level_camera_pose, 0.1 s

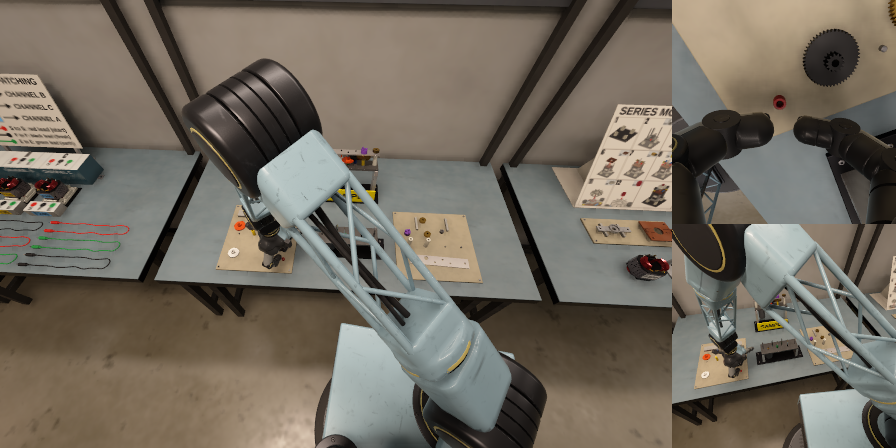R -194 880 477, 3 100 7, 47 -7 88, 14, tips 0 -20 158, 30 122 159, 0 17 160, -30 125 157. Base. Camera 1791, 0 82 57, 100 0 0
R452720369503600507547493588014t500500500i500500500m500500500r500500500 B500500500

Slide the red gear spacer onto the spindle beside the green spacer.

R452725369503600507547493588014i500504496r500500501
